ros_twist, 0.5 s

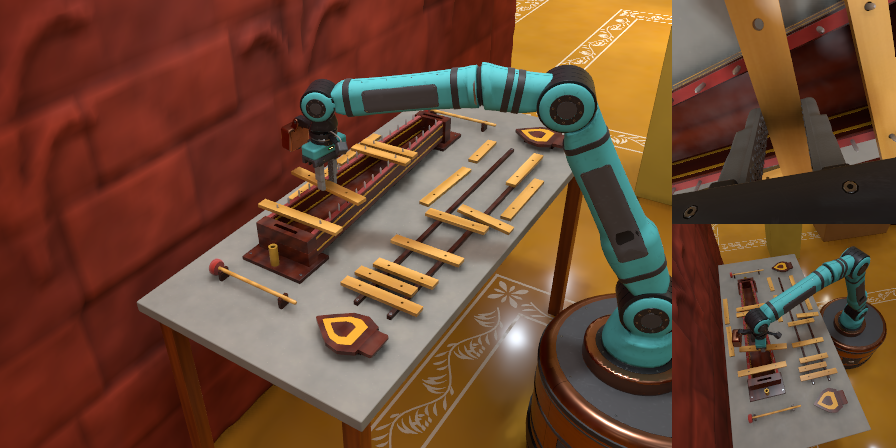R 866 -112 915, -1 0 -100, 63 77 -1, 29. Base. Camera 643 1367 1800, 11 -82 -56, -99 -10 -5

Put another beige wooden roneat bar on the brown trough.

twist: {linear: {x: 0.059, y: 0.040, z: -0.042}, angular: {x: 0.00, y: 0.00, z: 0.21}}
gripper: {position: 0.000}
cmd_vel: {linear: {x: 0.000, y: 0.000}, angular: {z: 0.000}}
